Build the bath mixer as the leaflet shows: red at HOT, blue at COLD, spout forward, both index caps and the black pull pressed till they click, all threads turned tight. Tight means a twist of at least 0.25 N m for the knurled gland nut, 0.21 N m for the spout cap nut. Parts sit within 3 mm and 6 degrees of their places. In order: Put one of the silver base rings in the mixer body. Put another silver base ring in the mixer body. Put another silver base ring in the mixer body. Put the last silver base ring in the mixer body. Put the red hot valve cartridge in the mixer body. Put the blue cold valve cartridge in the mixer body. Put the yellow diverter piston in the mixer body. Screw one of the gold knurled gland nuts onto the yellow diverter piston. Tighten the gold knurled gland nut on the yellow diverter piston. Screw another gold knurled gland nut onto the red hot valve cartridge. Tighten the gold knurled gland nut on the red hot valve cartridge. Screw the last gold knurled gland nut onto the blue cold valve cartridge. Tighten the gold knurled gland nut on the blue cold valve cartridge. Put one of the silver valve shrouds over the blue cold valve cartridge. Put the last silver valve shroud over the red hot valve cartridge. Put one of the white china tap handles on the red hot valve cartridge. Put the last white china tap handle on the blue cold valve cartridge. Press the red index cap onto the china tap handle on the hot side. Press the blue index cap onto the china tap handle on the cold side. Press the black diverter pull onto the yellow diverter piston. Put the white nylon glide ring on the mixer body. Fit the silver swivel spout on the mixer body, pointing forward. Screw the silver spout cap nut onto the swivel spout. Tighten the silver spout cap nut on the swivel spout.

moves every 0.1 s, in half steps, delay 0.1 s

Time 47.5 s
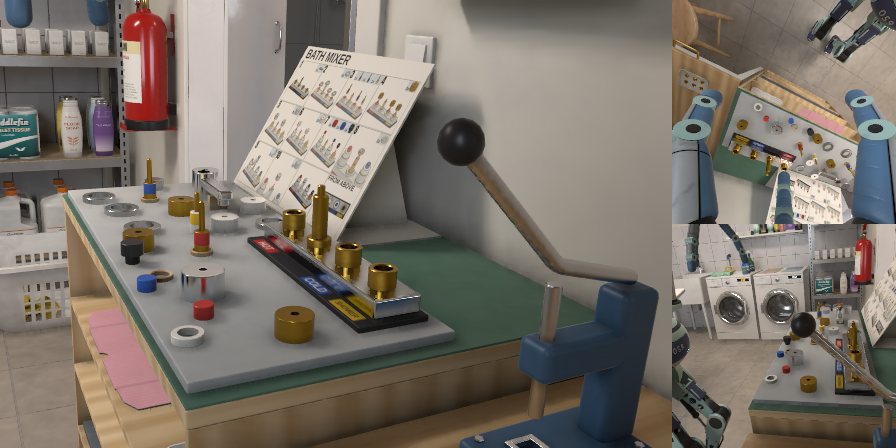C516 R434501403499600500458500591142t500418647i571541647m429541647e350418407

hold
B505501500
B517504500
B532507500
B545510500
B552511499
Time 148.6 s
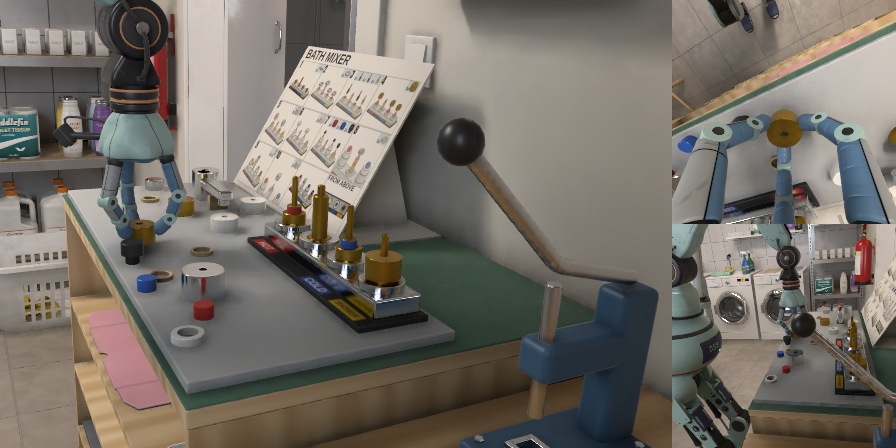C516 R439567474500600500545500589035t500475646i522513646m479513646e397432451

R550468508500438500500t500515494i481489491m519489491
R567464513500416500500t500516493i479487489m521488489
R573462515498408500500t500517492i478487488m522488488
R577460515498406500500
R577460513500404500500
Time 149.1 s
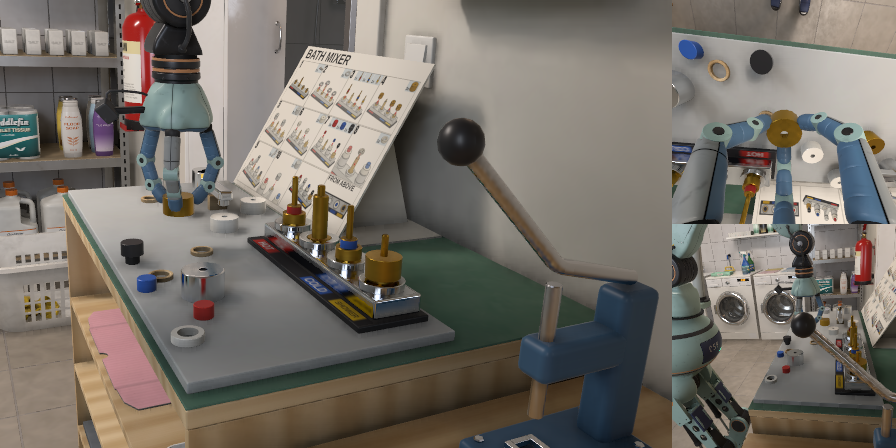C516 R453558477500600500485500599034t500475646i522513646m479512646e399433450

R577460513500402498500
R575462513500404498500
R577460515500404498500
R571464513500410498500
R565468511500416500500
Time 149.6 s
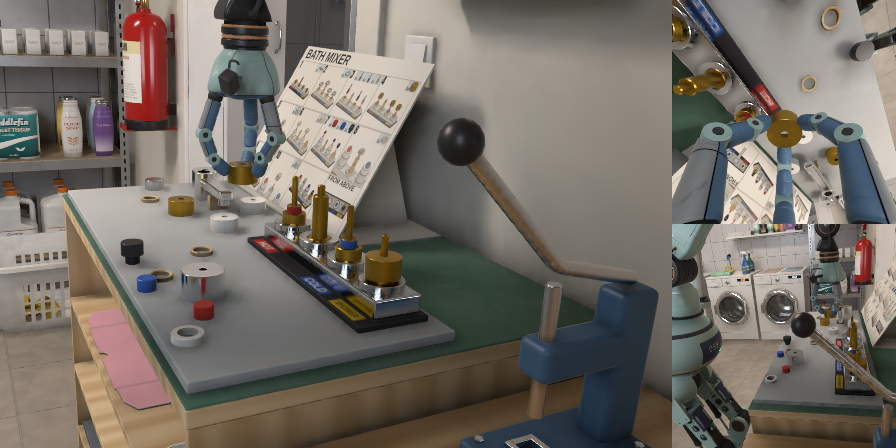C516 R474547480500600500413500550034t500476646i522513646m479513646e406439451

R550478510500436500500
R534490507500458498500
R528502505500462498500
R528510505500462498500
R520508503500476500500
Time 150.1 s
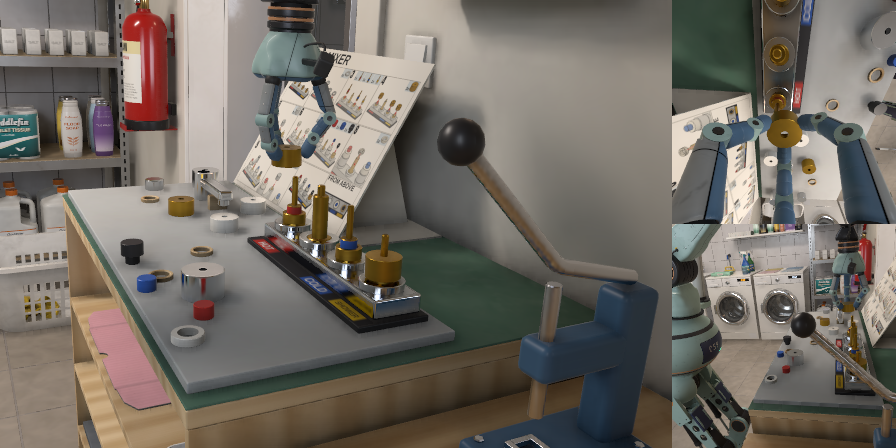C516 R487542483500600500400500495034t500476646i522513646m479513646e413446452

hold
hold
hold
hold
R500508502
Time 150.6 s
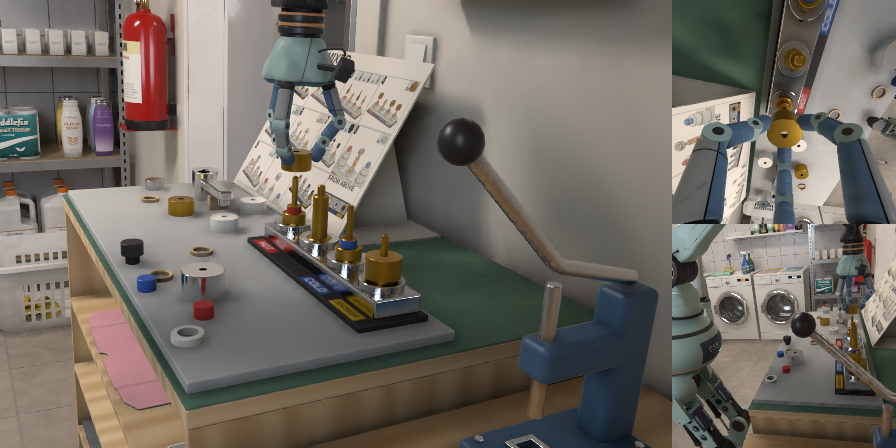C516 R490543483500600500401500484034t500476646i522513646m479513646e415448453

R498518502
R498528500
R500534500
R500528500
R500522500
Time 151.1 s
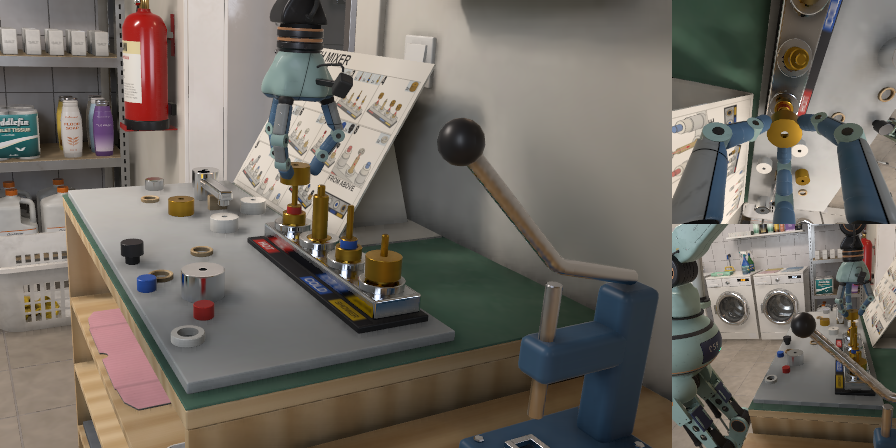C516 R490549483500600500401500484034t500476646i522513646m479513646e416450454

R500524500
R500532500
R500536500
R500534500
R500520500
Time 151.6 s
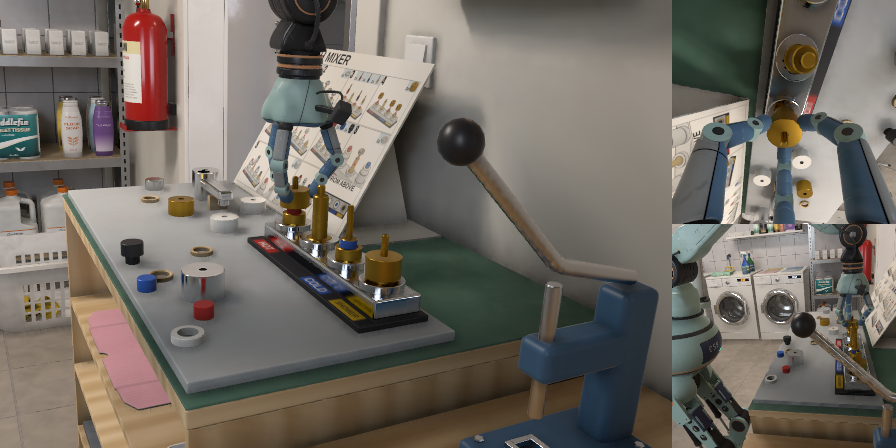C516 R490557483499600500401499484034t500476646i522513646m479513646e419454455

hold
hold
R500502500500546498500t500520491i474485485m526486485
R500502500500592500500t500530483i464478473m537480473
R500502500502608500500t500531482i462478471m538478471
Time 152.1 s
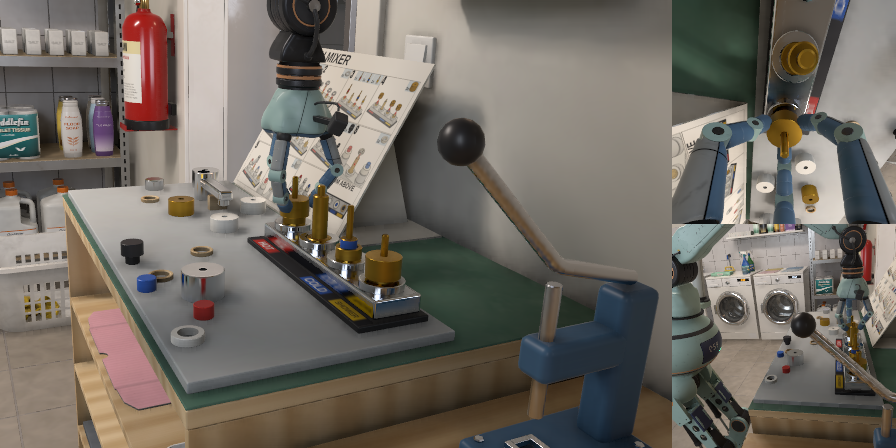C516 R490559483500600500400500498034t500475646i522513646m479513646e419455455

R500500500502612500500t500532482i461478471
R500500500500614500500t500531482m537478471
R500500500500610500500
R498500500500612500500
R498500500502610500500
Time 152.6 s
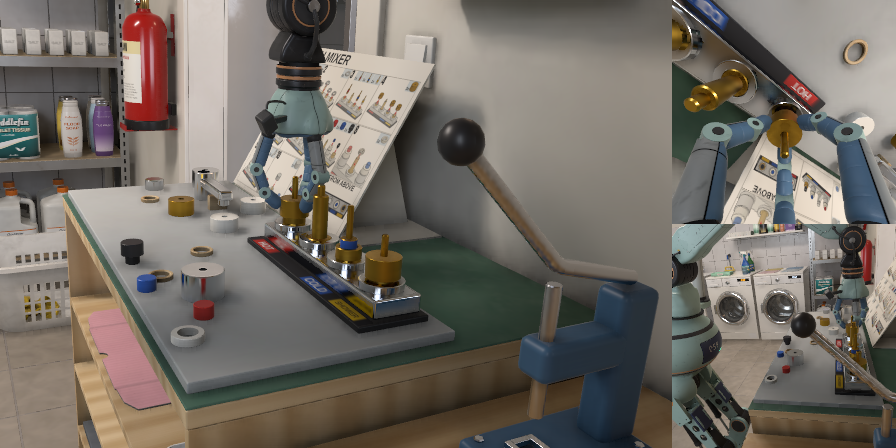C516 R490560483500600500448500585033t500476646i522512646m480513646e419455455

R500500500502612500500
R500500500500612500500
R500500500500612500500
R500500502502612500500
R500500502502610500500
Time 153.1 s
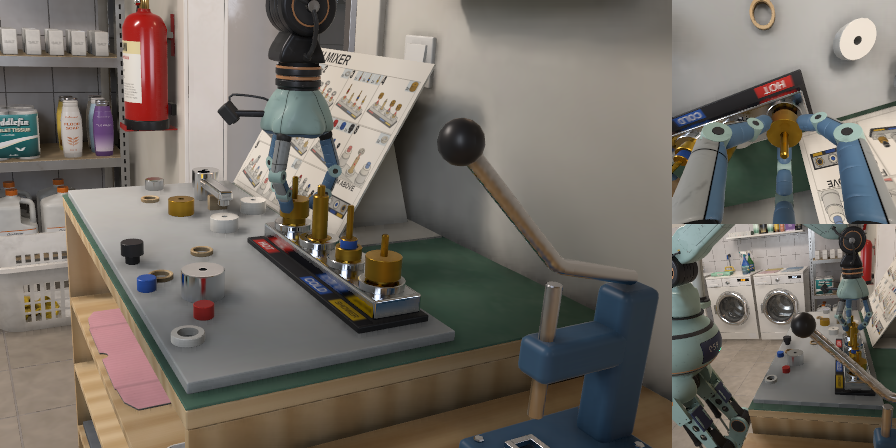C516 R490560483500600499548500588033t500476646i522513646m479512646e419454455

R500500502502610500500
R500500502500610500500
R500500500500610500500
R500500502502610500500
R500500502502612500500
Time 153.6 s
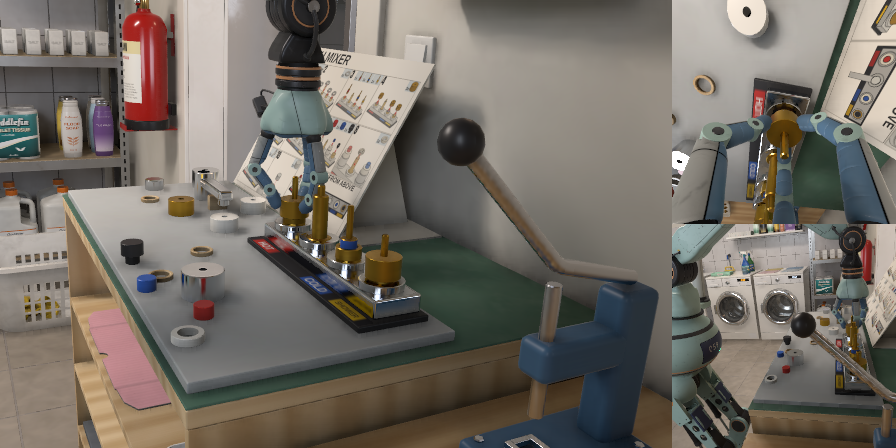C516 R489560483500600499600500504033t500476646i521513646m479512646e419455455

R500500500502610500500
R500500500500612500500
R500500500500612500500
R500500500502610500500
R500500500502610500500
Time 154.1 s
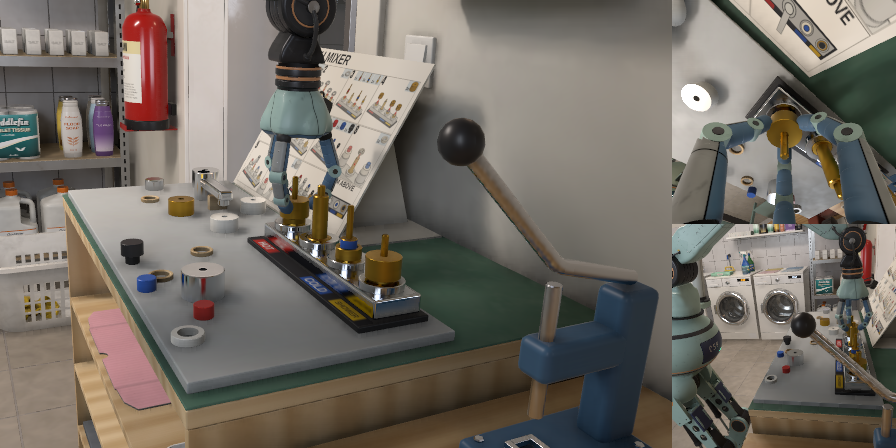C516 R489560483500600500553500415033t500476646i522513646m479513646e419455455

R500500500500614500500
R500500500500612500500
R500500500500608500500
R500500500500610500500
R500500500500602500500t500524488i469483480m530482480
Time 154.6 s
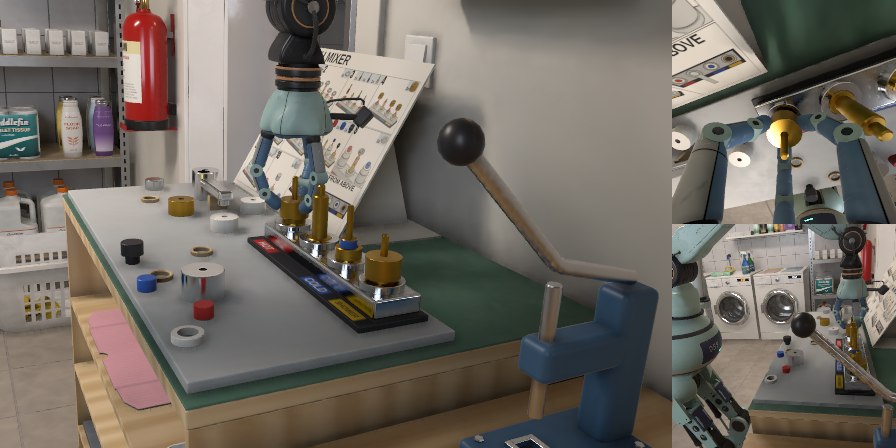C516 R489560483500600500453500412033t500476646i522512646m479512646e419455455

R500500500500564500500t500509496i488493495m511493495
R500500500500524500500t500499500i501500500m499500500
Rt500497500i503501500m498502500
Rt500496500i503502500m497502500
Ri502502500
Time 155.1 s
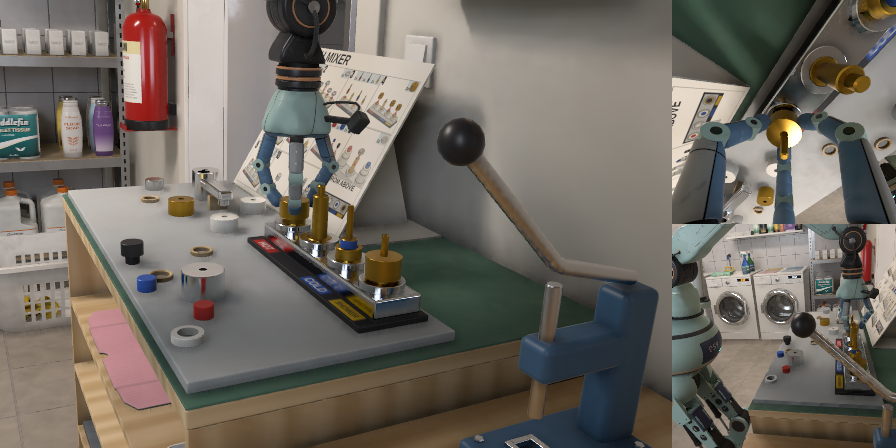C516 R489560483500600500416500445038t500473646i524513646m477513646e419455455

hold
R500500500500492500500t500499500i501501500m498501500
R500500500500454500500t500499500i501501500m498501500
R500500500500412500500m498501500
R500500500500392500500
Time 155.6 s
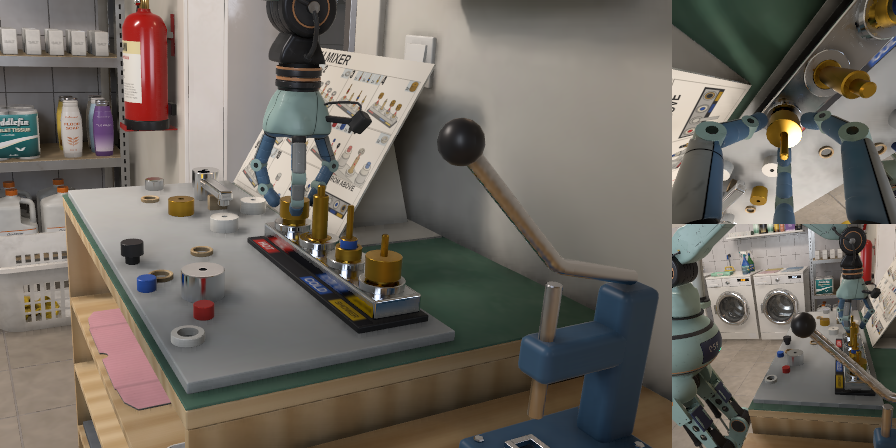C516 R489560483500600500425500434044t500470646i526515646m475515646e419455455

R500500500500390500500t500499500i501500500
R500500500500388500500
R500500500500388500500
R500500500500390500500
R500500500500388500500
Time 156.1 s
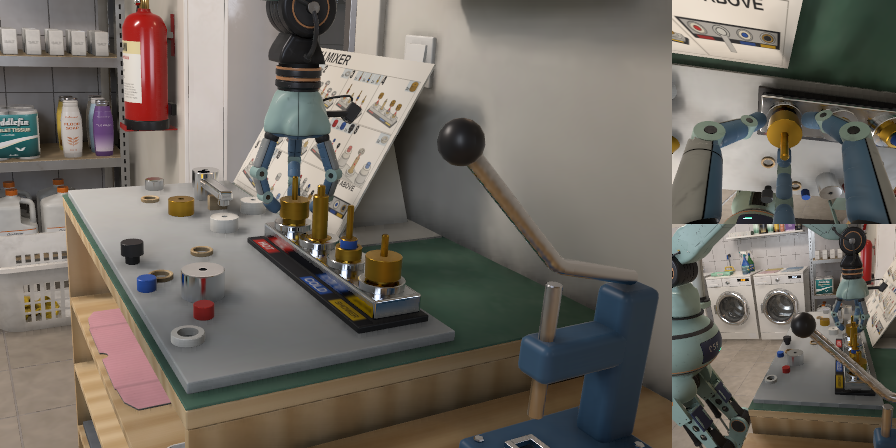C516 R489560483500600500519500402046t500469646i527516646m473516646e419455455

R500500500500388500500
R500500498500388500500
R500500498500388500500
R500500500500388500500
R500500500498390500500
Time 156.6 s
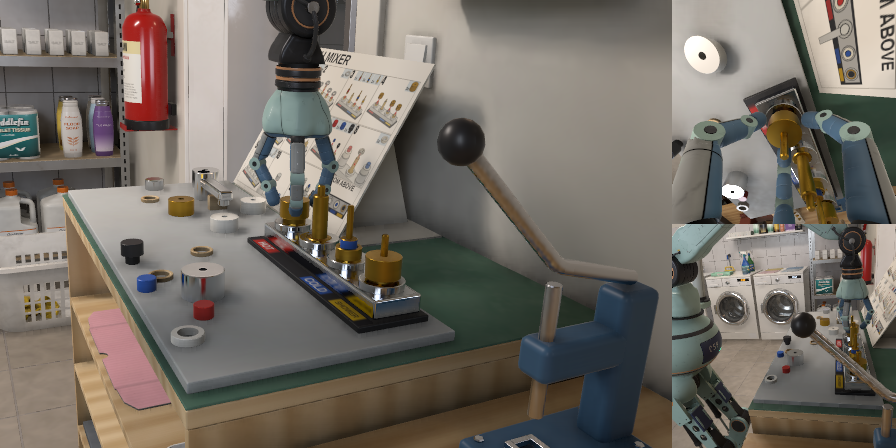C516 R489560483500600500595500468046t500469646i527516646m473516646e419455455

R500500500498388500500
R500500500500388500500
R500500500500388500500
R500500500500388500500
R500500500500388500500
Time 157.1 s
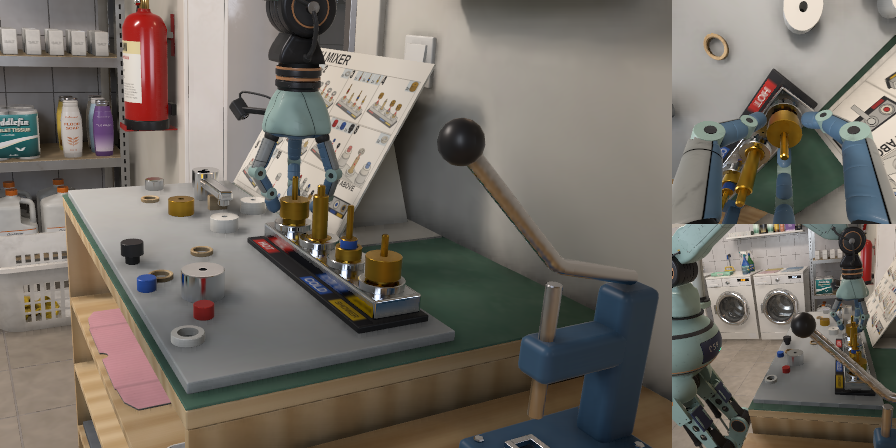C516 R489560483500600500576500566046t500469646i527516646m473516646e419455455

R500500500500388500500
R500500500498390498500
R500500500498388498500
R500500500500388500500
R500500500500390500500
